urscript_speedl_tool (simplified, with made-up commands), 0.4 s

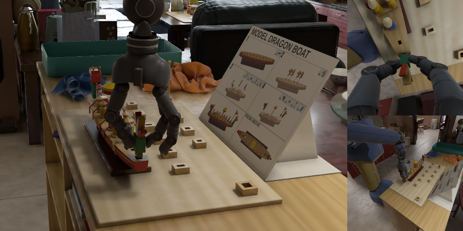R -59 405 1033, -3 100 -2, 100 3 -9, 31, tips 0 -19 177, 15 16 177, -15 52 178. Camera 525, 1 32 95, 100 -2 0

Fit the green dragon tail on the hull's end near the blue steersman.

speedl(in_tool([0.000, 0.001, 0.024, 0.00, 0.01, 0.00]), a=5)
rq_move(228)
set_thumb([0.000, 0.000, 0.000])
set_index([0.000, 0.000, 0.000])
set_middle([0.000, 0.000, 0.000])
